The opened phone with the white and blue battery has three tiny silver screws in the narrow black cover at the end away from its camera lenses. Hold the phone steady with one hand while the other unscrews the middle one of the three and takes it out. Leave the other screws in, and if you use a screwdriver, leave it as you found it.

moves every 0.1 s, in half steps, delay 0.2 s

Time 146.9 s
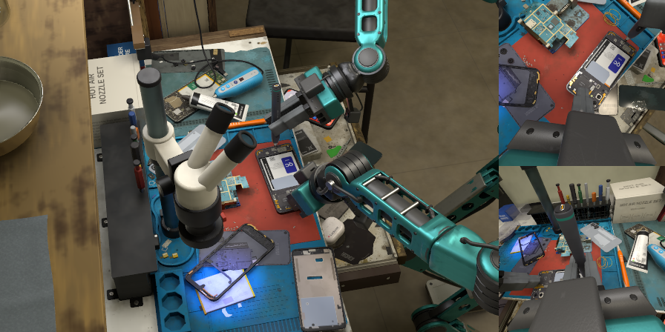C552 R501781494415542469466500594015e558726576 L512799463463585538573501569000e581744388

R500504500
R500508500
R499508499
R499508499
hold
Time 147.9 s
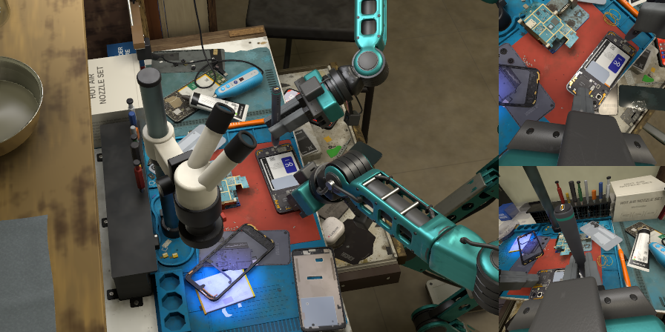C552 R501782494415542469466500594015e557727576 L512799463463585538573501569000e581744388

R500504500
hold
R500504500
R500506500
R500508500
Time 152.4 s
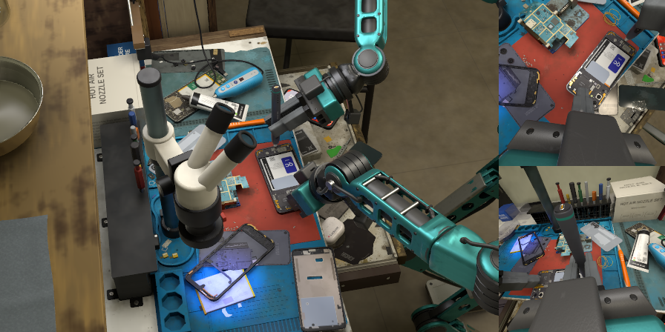C552 R501781494415542469466500594015e557726576 L512799463463585538573501569000e581744388

R556474523 L508450500496508493510
R569488519500502497500 L516446499490516487508
R569500505503504492500e506482497 L523448500486524480512
R564518477504508484500e482478453 L525448500486528477500e485462531
R557536450506512477500 L527446499486528477510
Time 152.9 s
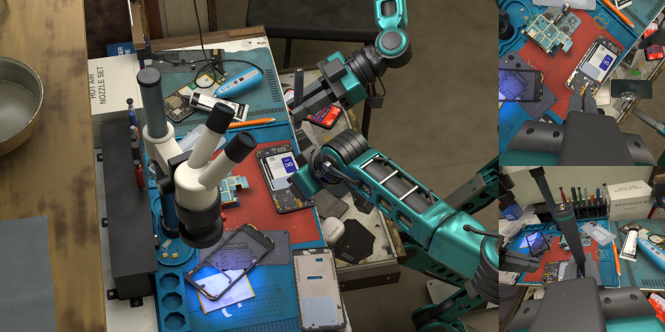C552 R516775497416545470467500594015e562721581 L515786463476590536580497560007e580737390

R553544437506514475500 L525446497486526477500
R555544436506514475500 L525448497486526477505
R556542437507514476500 L527448496485528479500
R552538441507512476500 L527446496483528477505
R532524464504506484500 L525446497483526477500
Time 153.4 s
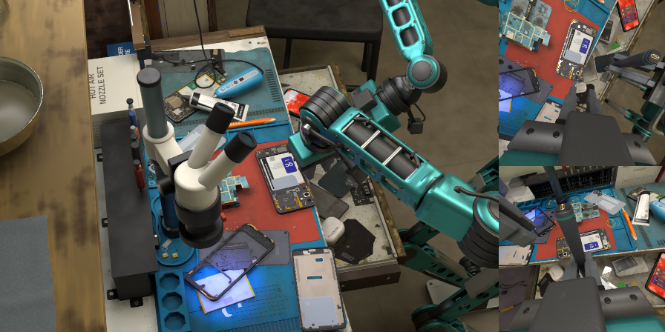C552 R529784483424562482478501598015e554720560 L522772462502596527590487541022e576730398

L525446497485526479505
L525452500486526477500
L520460506486524480500e491470568
R500500500 L511478523490516487500e498472561
L504496538e497486548
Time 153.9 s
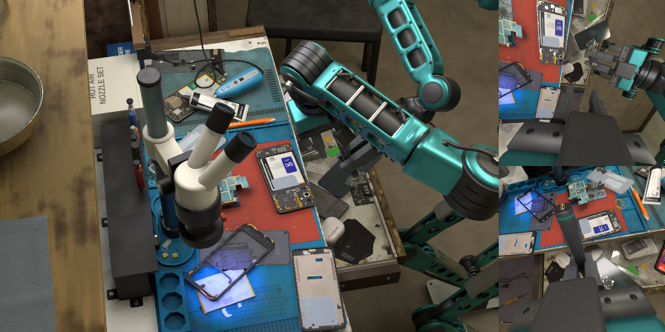C552 R535789477429569487482500598015e551722547 L529757462529595508594470518032e572721417

L498510547
L495514549
L495512544
L497510531
L498506516
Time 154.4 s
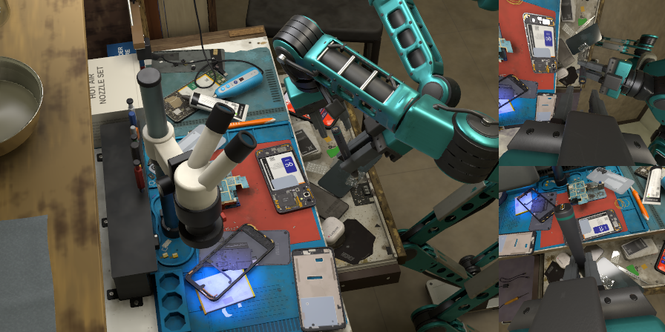C552 R535789477429569487482500598015e551722547 L529758474531595505593468516032e571720429

hold
hold
hold
hold
hold
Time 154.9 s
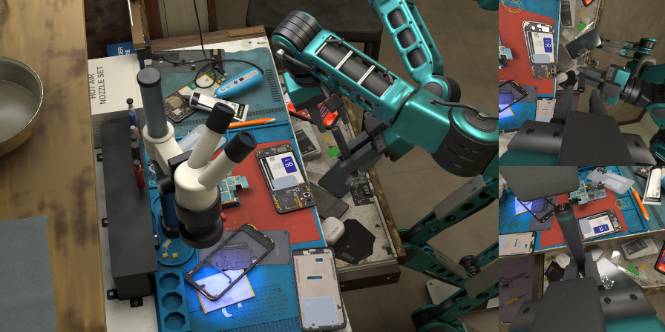C552 R535789477429569487482500598015e551722547 L529759476531595505593469517032e571721431

L506516500
L510532502501500499500
L513540502
L513536502
L508528500
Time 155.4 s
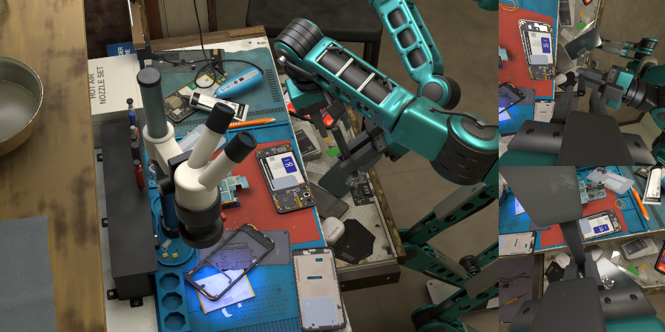C552 R535789477429569487482500598015e551722547 L530763476531595506593468516032e570722428

L506520500e499500493
L503510500
L503502500
L501502501
hold
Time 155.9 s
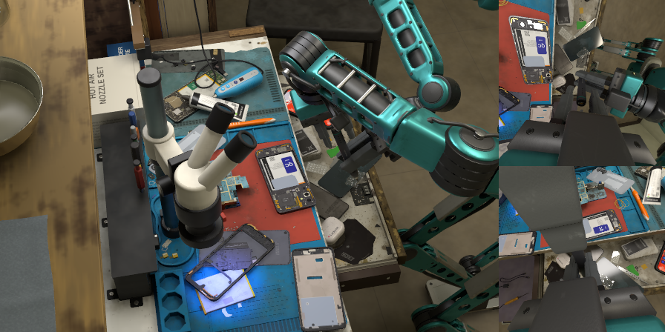C552 R535789477429569487482500598015e551721547 L532769476531595506593468516032e570724425

L500500500500500500468
hold
hold
hold
hold
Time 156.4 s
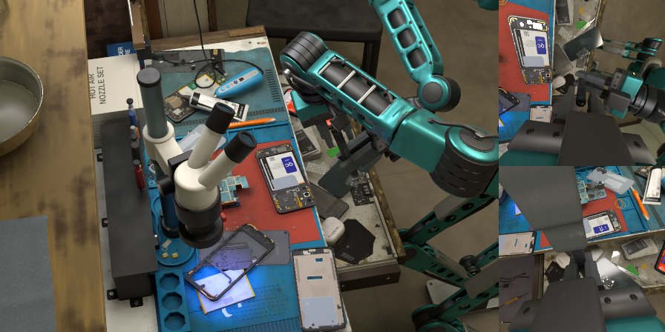C552 R535789477429569487482500598015e551721547 L532769476531595506593468516022e570724424

hold
R500500500500502500512
hold
hold
hold
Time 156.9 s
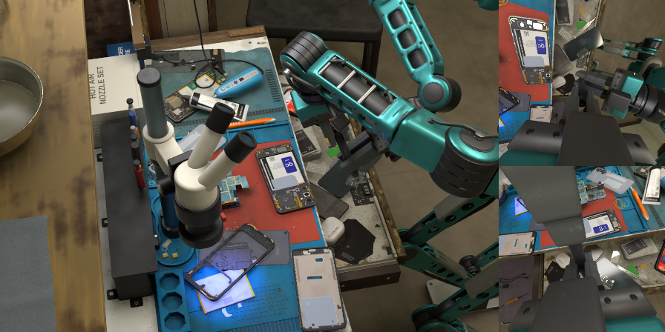C552 R535789477429569488483500599019e551721547 L532769476531595506593468516015e570724424

R500500500499500501500 L500500500499494499500
R501502501497500511500 L499500501487462496500
R503502503497500523500 L499500501476428495500
R504502501495500527500 L500498500470412495500e504484501
R504500501494500528500 L500500497469408494500
